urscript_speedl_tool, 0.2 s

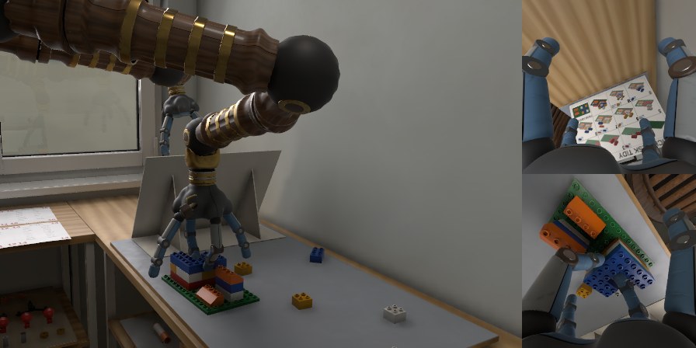R -123 394 1077, 0 100 0, -56 0 83, 26, tips 0 -24 177, 116 0 177, 0 22 176, -115 0 177. L -252 217 1735, 20 97 -14, 59 0 81, 195, tips 0 110 179, 110 0 179, 0 -110 179, -110 0 179. Base. Camera 469, 0 18 98, 100 -2 0

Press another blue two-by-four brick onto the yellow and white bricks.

speedl(in_tool([-0.001, 0.001, -0.031, 0.00, 0.00, 0.00]), a=5) # right
rq_move(220) # right
set_thumb([0.000, -0.021, 0.007]) # right
set_index([0.000, 0.000, 0.000]) # right
set_middle([0.000, 0.035, 0.010]) # right
set_ring([0.000, 0.000, 0.000]) # right
speedl(in_tool([0.000, 0.002, 0.002, 0.00, 0.00, 0.00]), a=5) # left
rq_move(0) # left
set_thumb([0.000, 0.000, 0.000]) # left
set_index([0.000, 0.000, 0.000]) # left
set_middle([0.000, 0.000, 0.000]) # left
set_ring([0.000, 0.000, 0.000]) # left
set_base([0.000, 0.000, 0.00])
